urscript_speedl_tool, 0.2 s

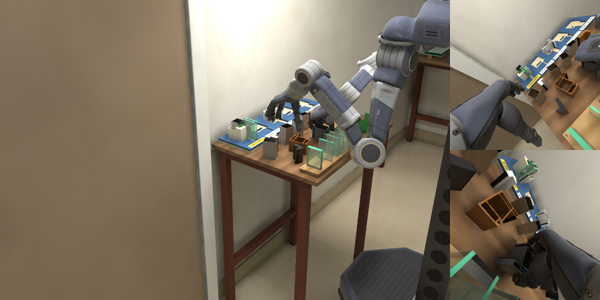R 354 835 1731, 22 91 34, -84 0 55, 42, tips 15 8 124, 15 87 126, 6 43 71, -10 41 63, -21 39 57. L 190 702 1532, 1 100 0, 57 0 -82, 96, tips 15 12 123, 21 -106 124, 4 -106 125, -13 -107 122, -28 -104 102. Base. Camera 880, -2 46 89, 100 3 0

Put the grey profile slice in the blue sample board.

speedl(in_tool([-0.097, 0.039, -0.114, -0.18, 0.05, -0.44]), a=5) # right
rq_move(183) # right
set_thumb([0.001, 0.009, -0.005]) # right
set_index([0.003, -0.008, -0.005]) # right
set_middle([0.000, 0.000, -0.012]) # right
set_ring([0.000, 0.000, -0.011]) # right
set_little([0.004, 0.006, -0.012]) # right
speedl(in_tool([0.000, 0.000, 0.000, 0.00, 0.00, 0.00]), a=5) # left
rq_move(0) # left
set_thumb([0.000, 0.000, 0.000]) # left
set_index([0.000, 0.000, 0.000]) # left
set_middle([0.000, 0.000, 0.000]) # left
set_ring([0.000, 0.000, 0.000]) # left
set_little([0.000, 0.000, 0.000]) # left
set_base([0.000, 0.000, 0.00])
